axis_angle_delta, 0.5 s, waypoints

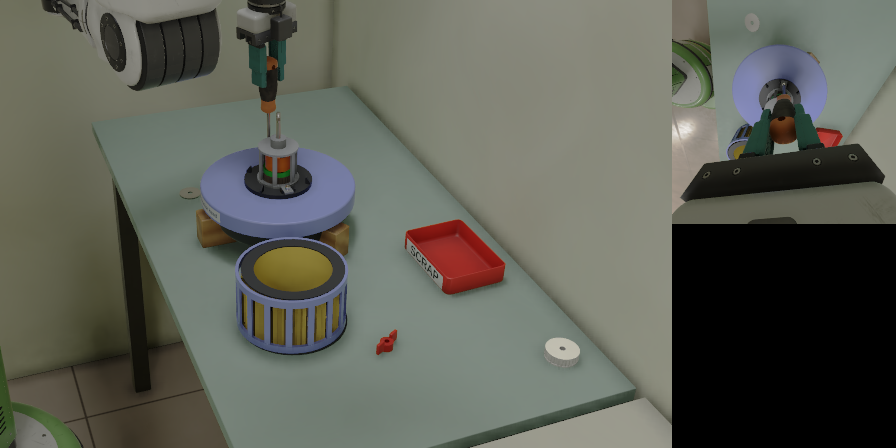R 290 530 282, 2 -1 -100, 50 86 0, 30. Base. Camera 760 -981 998, -18 82 -54, 97 24 3

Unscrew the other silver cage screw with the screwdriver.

position: 0.1 -0.2 -0.3; rotation: 0.00 0.00 1.00 66.4; gripper: 2.1
base: 0.0 0.0 0.0
